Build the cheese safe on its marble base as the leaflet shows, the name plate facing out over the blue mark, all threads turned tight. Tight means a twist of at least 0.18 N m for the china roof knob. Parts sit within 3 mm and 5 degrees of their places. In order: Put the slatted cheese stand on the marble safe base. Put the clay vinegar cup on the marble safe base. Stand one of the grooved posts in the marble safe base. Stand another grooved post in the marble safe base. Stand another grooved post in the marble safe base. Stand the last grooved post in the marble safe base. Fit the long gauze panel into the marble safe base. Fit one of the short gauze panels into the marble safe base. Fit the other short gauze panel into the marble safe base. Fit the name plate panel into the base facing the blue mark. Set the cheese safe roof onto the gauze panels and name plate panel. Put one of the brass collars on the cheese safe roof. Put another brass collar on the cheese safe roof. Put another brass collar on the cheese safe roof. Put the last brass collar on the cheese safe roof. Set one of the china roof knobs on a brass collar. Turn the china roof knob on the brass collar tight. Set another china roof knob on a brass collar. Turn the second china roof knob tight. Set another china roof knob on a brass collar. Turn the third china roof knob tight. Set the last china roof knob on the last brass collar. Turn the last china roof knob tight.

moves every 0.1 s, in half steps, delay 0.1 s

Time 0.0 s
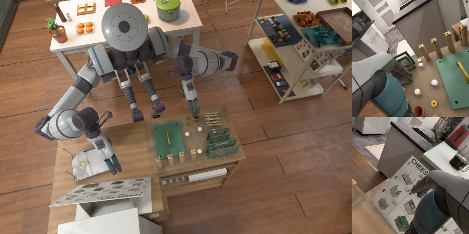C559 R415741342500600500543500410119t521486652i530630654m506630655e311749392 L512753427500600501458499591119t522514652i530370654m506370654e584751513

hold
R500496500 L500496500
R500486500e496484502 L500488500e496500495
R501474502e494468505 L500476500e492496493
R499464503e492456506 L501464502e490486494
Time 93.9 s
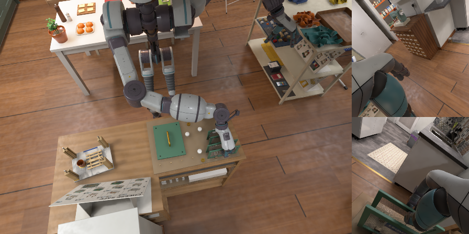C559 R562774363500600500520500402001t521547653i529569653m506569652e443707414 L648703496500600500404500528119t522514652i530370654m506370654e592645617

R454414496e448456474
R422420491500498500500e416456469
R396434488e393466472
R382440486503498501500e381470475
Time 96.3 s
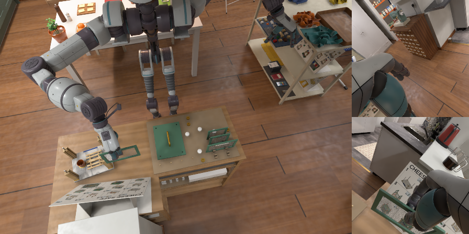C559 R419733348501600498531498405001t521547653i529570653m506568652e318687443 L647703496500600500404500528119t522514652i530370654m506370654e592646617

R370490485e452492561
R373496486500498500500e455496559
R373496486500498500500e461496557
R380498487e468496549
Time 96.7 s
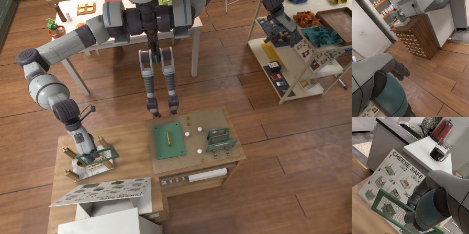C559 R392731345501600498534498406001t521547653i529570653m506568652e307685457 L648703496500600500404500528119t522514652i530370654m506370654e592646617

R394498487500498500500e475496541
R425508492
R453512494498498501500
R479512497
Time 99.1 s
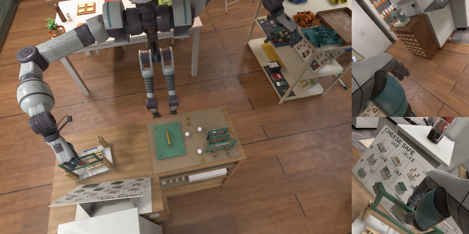C559 R367745342501600502540502408001t521547653i529570653m506568652e302689465 L647703496500600500404500528119t522514652i530370654m506370654e592645617

hold
R500524500
R500550500e500506500
R500568500
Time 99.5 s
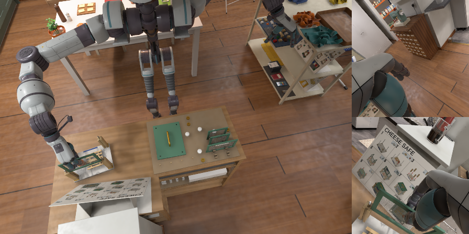C559 R367746342501600502540502408001t521547653i529570653m506568652e302689465 L648703496500600500404500528119t522514652i530370654m506370654e592645617

R499570498
R500574500
R499572503
R498558501500500500500
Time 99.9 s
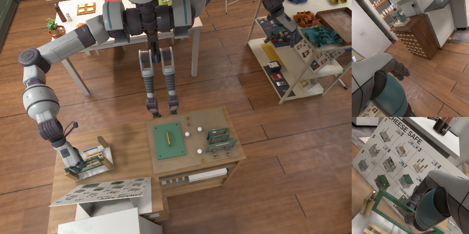C559 R367761342501600503540502408001t521547653i529570653m506568652e303693464 L648703496500600500404500528119t522514652i530370654m506370654e592646617

R500542500
R502530499
R502522499
R500512500
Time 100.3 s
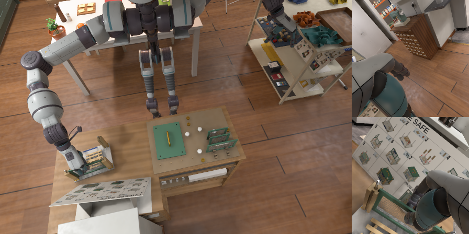C559 R367771342501600503540502408001t521547653i529570653m506568652e303696464 L647703496500600500404500528119t522514652i530370654m506370654e592646617

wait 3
R500502500t501507498i500496499m500497499
Rt500502499i500499499m500499499
Rt500499500i500501500m500501500
R500498500
R500476500t500499500i500501500m500501500e498484501
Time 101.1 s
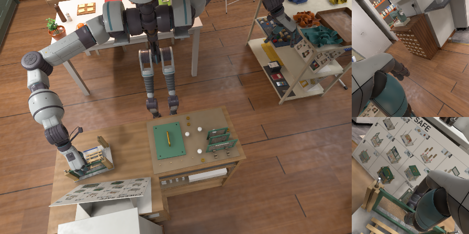C559 R367773342501600503540502408003t521546653i529570653m506569652e304697464 L648703496500600500404500528119t522514652i530370654m506370654e592646617

R500448500i500501500m500501500
R505414502t500499500i500501500m500501500
R521406507m500501500
R559428516500502500500t500497500i501502501m501502501
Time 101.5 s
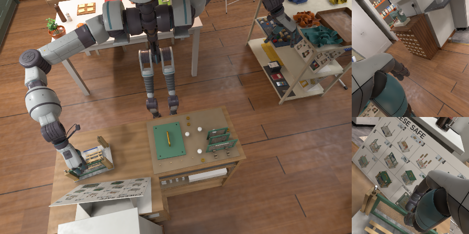C559 R367763342501600503540502408005t521545653i529572653m506570652e303693464 L647703496500600500404500528119t522514652i530370654m506370654e592645617

R600468527501504502500i503502501m502503502e512492479
R623496534501504502500e518498469
R627500534500504500500i503501500m502502501e526504461
R624504536500504500500t501499500e527510460
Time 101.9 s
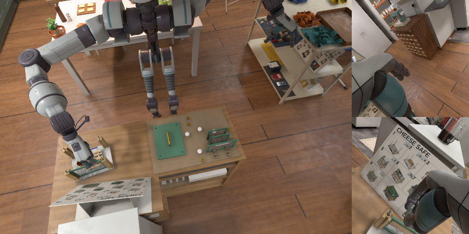C559 R385753347501600502538502407010t521542653i532574654m508573654e305691461 L647703496500600500404500528119t522514652i530370654m506370654e592645617

R624504536m501501501e536512451
R624506536500502500500e543514446
R624506536500504500500e548514443
R624508536500504500500e555516440
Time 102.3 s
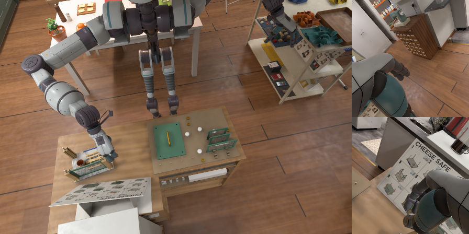C559 R412754354501600502536502407012t522541653i533574654m509575655e312693451 L647703496500600500404500528119t522514652i530370654m506370654e592646616

R626508535500504500500e562518439
R626510535500504500500e569520436
R623508534498504501500e575518435
R622510536e582520436
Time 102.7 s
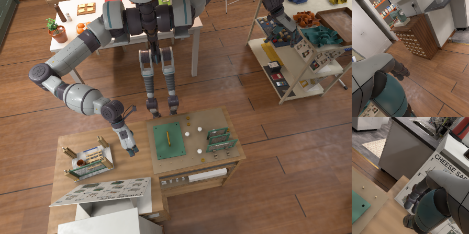C559 R439755362501600502532501405012t522541653i533574654m509575655e325697438 L648703496500600500404500528119t522514652i530370654m506370654e592645617

R624506536498504501500e590518439
R624510536500504500500e597520440
R626510535500504500500e604520443
R624510536e608520448
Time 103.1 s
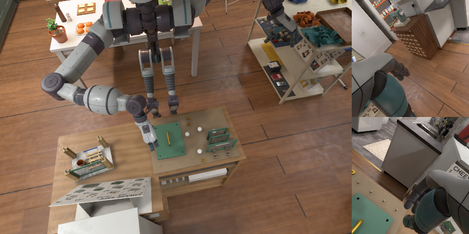C559 R465757369501600501529501404012t522541653i533574654m509575655e344701424 L647703496500600500404500528119t522514652i530370654m506370654e592645617

R624504536498504501500e612514452
R625510537e617516457
R626508535498504501500e620516464
R624508536500504500500e622514472
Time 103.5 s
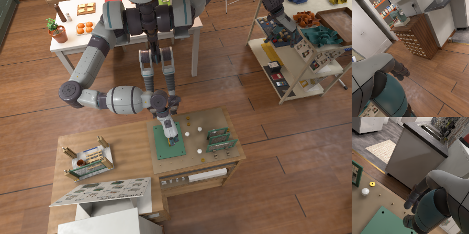C559 R491759377500600501527501404012t522541653i533574654m509575655e368705414 L647703496500600500404500528119t522514652i530370654m506370654e592645616

R624506536499504498500e623512478
R624508536497504499500e626512486
R622508536e627512492
R624506536498504501500e629508500
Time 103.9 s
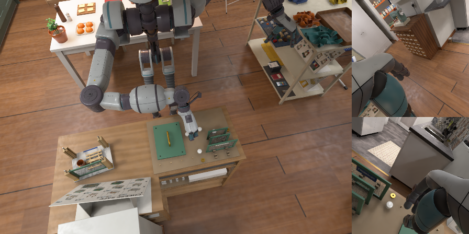C559 R518761384500600501524501403012t522541653i533574654m509575655e395708409 L647703496500600500404500528119t522514652i530370654m506370654e592645616

R621508535e628508507
R616506533497504499500e617506512
R602508531e604504517
R578506522e579504515
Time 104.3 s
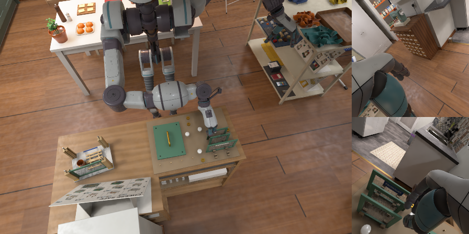C559 R544762392500600501521501402012t522541653i533574654m509575655e422709410 L648703496500600500404500528119t522514652i530370654m506370654e592645616

R552502515499502498500e553502512
R524502508
R507500501
hold
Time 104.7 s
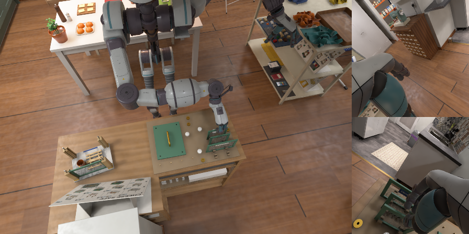C559 R556763395500600501519501402012t522541653i533574654m509575655e434710412 L648703496500600500404500528119t522514652i530370654m506370654e592645617

hold
R500518500
R500536500
R500546500
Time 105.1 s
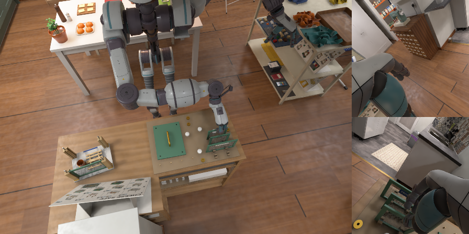C559 R556764395500600500520500402012t522541653i533574654m509575655e434710412 L647703496500600500404500528119t522514652i530370654m506370654e592645617

R499542498
R499538498e500512504
R500528500
R501512502
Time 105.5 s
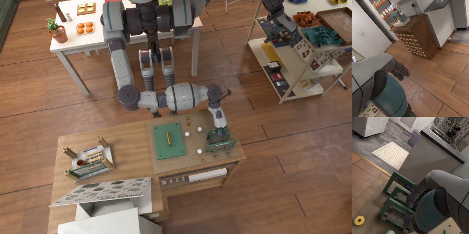C559 R556774395500600501519501402012t522541653i533574654m509575655e434715414 L648703496500600500404500528119t522514652i530370654m506370654e592645617

hold
hold
Rt500504500i498497500m499496499
Rm499495498
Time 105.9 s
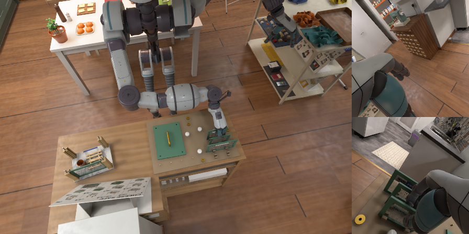C559 R556775395500600500520500402012t522541653i533574654m509575655e434716414 L648703496500600500404500528119t522514652i530370654m506370654e592645617

Rt500504500m499495498
Rt500506500i498496499m499495498
Rt501506499i499495499m499495498
Rt501508498i499495498m499495497
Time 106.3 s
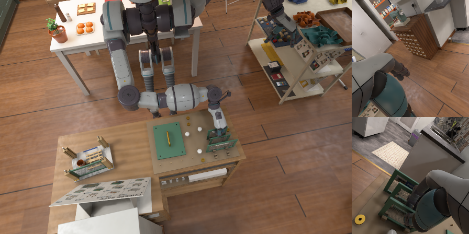C559 R556775395500600500520500402004t522545653i531571654m508570653e434716414 L648703496500600500404500528119t522514652i530370654m506370654e592645617

Rt501509497i499494498m499495497
Rt500510497m499495497
hold
Rt500510497
Rt501511497
hold
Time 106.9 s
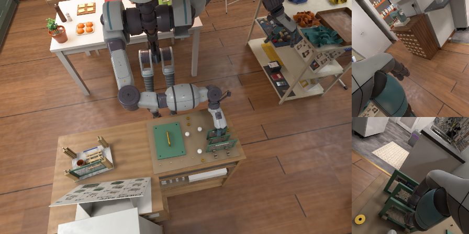C559 R556775395500600500520500402001t521547653i530569654m506569652e434716414 L648703496500600500404500528119t522514652i530370654m506370654e592645617

R500496500
R500474500
R495448498
R471428494500506500500e477466484
R438428488500512500500e454466478
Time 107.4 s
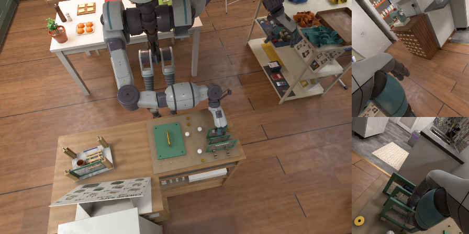C559 R556770395501600500520500402001t521547653i530569654m506569652e434713413 L648703496500600500404500528119t522514652i530370654m506370654e592645617

R405444479500518500500e425476478
R380466473502522499500e405490484
R370474470502524499500e396494488
R367478473503524501500e394496491
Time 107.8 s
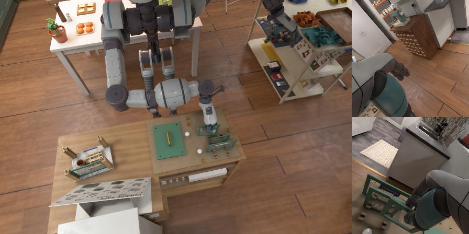C559 R538758391502600500508500400001t521547653i530569654m506568652e419708409 L648703496500600500404500528119t522514652i530370654m506370654e592646617

R369478472501524502500e396494497
R369476472501526502500e396492501
R369478472501526502500e397490508
R367478473503524501500e397490512
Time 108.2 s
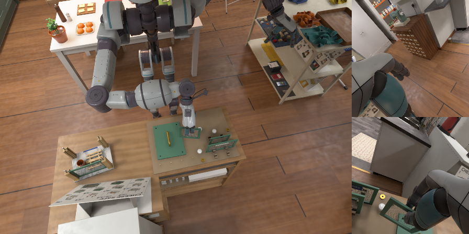C559 R510753386502600500490500401001t521547653i530569654m506568652e396707408 L648703496500600500404500528119t522514652i530370654m506370654e592646617

R368476471503524501500e394460511
R368478471503526501500e396448515
R368476471501526502500e396432519
R367478473501524502500e398440527
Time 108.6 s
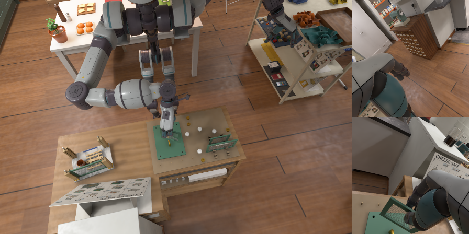C559 R482748380503600500472501404001t521547653i530569654m506568652e373701411 L647703496500600500404500528119t522514652i530370654m506370654e592646617

R367476473503524501500e399460535
R369476472503526501500e405478542
R369478472503526501500e411484545
R371476471503524501500e413484549
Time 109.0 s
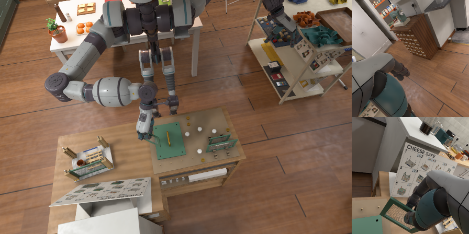C559 R454743374503600500455502411001t521547653i530569654m506568652e351692419 L648703496500600500404500528119t522514652i530370654m506370654e592646617

R371478471501524502500e413486551
R372476473500524500500e421484554
R370476474500524500500e427486555
R369472472500524500500e432484557
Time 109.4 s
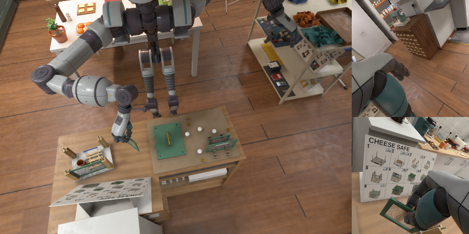C559 R427739368504600501440503420001t521547653i530569654m506568652e333689430 L648703496500600500404500528119t522514652i530370654m506370654e592646617

R370480474503524501500e439486554
R371476471501526502500e447484550
R371482471501526502500e449490551
R371484471500524500500e454492551
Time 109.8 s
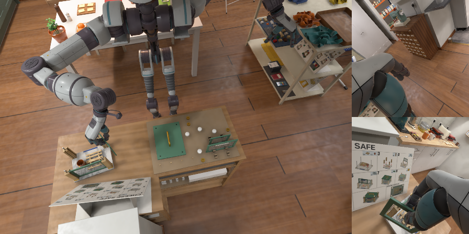C559 R399733363504600501427504432001t521547653i530569654m506568652e319686442 L647703496500600500404500528119t522514652i530370654m506370654e592646617

R369492472500524500500e459492549
R367498473500524500500e463496547
R369500472500524500500e469496542
R372500473501524502500e475496535
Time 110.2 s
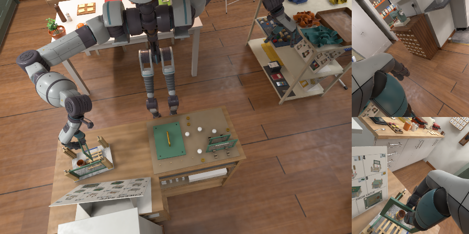C559 R370731356505600501416505446001t521547653i530569654m506568652e310684453 L648703496500600500404500528119t522514652i530370654m506370654e592646617

R377500475501524502500e480496527
R391502477500522500500e485500520
R418506482498516501500e490500516
R450512489499508503500
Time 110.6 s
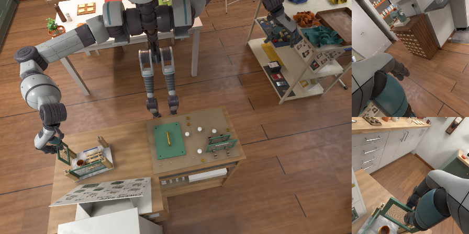C559 R344731351506600501408506462001t521547653i530569654m506568652e305684459 L647703496500600500404500528119t522514652i530370654m506370654e592646617

R480510494499504503500
hold
hold
hold
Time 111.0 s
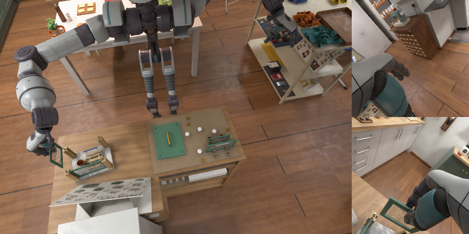C559 R337733350505600501406505466001t521547653i530569654m506568652e305684460 L647703496500600500404500528119t522514652i530370654m506370654e592645617

R501518497503498501500
R501534493505496502500
R503538492504496500500
R504528494504496500500
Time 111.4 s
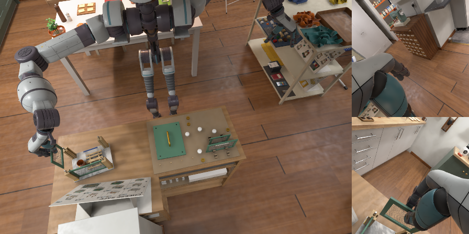C559 R338737349504600503407505465001t521547653i530569654m506568652e305685459 L648703496500600500404500528119t522514652i530370654m506370654e592645617

R504520498
R502516499
R500512500
R499510498
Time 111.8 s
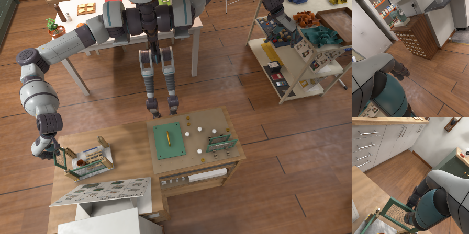C559 R338742348504600505407505463001t521547653i530569654m506568652e306687458 L648703496500600500404500528119t522514652i530370654m506370654e592645617

R501508497
R501508497
R501506502497500499500
R498506505494500496500
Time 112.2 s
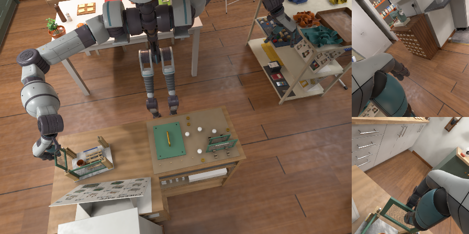C559 R338744348504600505407506463001t521547653i530569654m506568652e306688458 L647703496500600500404500528119t522514652i530370654m506370654e592645617

R496504511491500495500
R495502513490500498500
R497502508493500499500
hold
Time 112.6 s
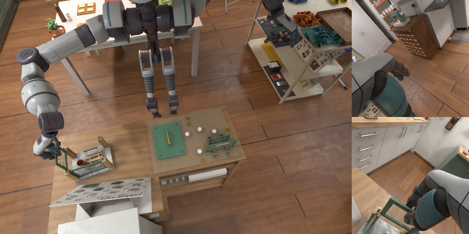C559 R338744350506600499407505463001t521547653i530569654m506568652e304688462 L647703496500600500404500528119t522514652i530370654m506370654e592645617

R502500499
hold
R500504500
R500524500
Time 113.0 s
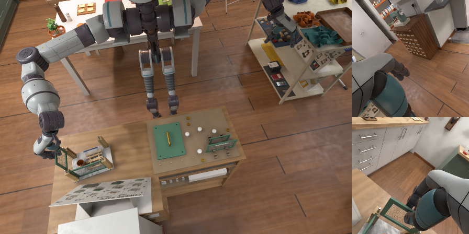C559 R338745350506600498407505463001t521547653i530569654m506568652e303688463 L648703496500600500404500528119t522514652i530370654m506370654e592645617

R500548500
R500566500e503512496
R500572500e502512499
R499572498e505518496
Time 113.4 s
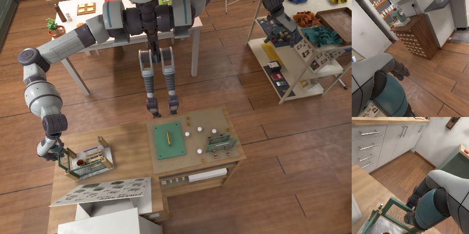C559 R338754350506600498407505463001t521547653i530569654m506568652e304690462 L647703496500600500404500528119t522514652i530370654m506370654e592645617

R500570500e504520498
R499560503
R500542500
R500530500
